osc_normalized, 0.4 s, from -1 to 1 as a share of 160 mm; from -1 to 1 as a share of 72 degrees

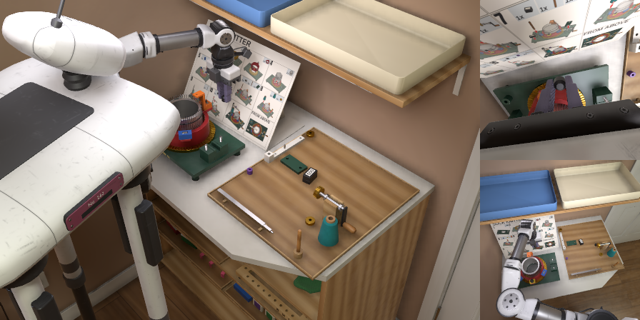R 784 92 144, 0 0 -100, -26 -97 0, 20. Base. Camera -428 -785 1179, 62 42 -66, 55 -84 -2

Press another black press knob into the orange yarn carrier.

[-0.099, 0.205, 0.024, 0.000, 0.000, 0.000, 1.00, 0.000, 0.000, 0.000]
